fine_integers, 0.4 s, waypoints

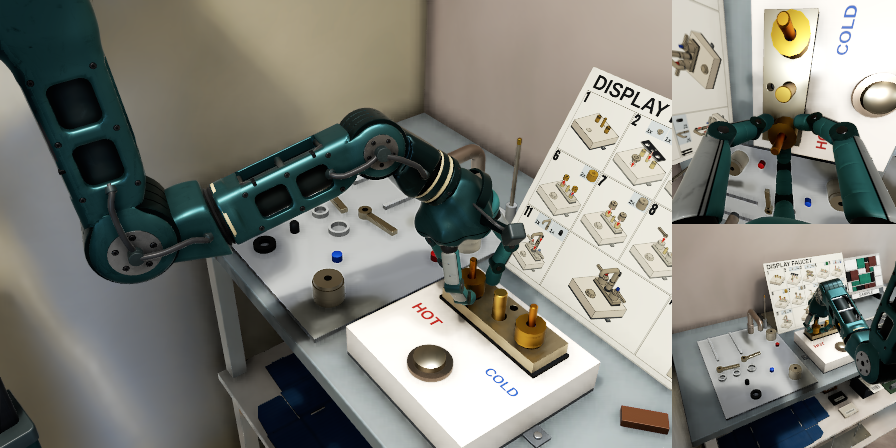R 443 -182 87, 19 -14 -97, -79 57 -24, 32, tips 0 -23 153, 19 11 153, -24 14 153. Base. Camera -131 -602 693, 52 61 -59, 74 -67 -4
44288,-18216,8738,-13775,26843,-3297,3241,0,-2312,15337,1920,1109,15278,-2444,1411,15253,0,0,0

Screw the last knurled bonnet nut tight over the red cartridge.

44344,-18039,8525,-9104,29098,-3465,1404,0,-716,14666,440,262,14493,-880,474,14539,2,0,6
